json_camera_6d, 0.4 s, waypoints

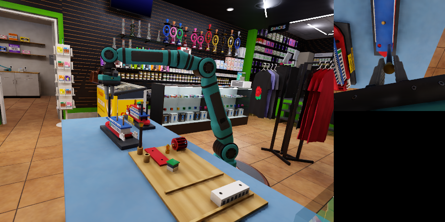R -320 -77 937, -8 97 21, -62 12 -78, 19. Camera 344, 7 -98 -21
{"arm": {"position": [-0.320, -0.077, 0.937], "rotation": [0.781, 0.191, -0.595, -0.620, 0.116, -0.776], "gripper": 0.019}}

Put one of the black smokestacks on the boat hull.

{"arm": {"position": [-0.321, -0.067, 0.938], "rotation": [0.781, 0.191, -0.595, -0.620, 0.116, -0.776], "gripper": 0.010}}
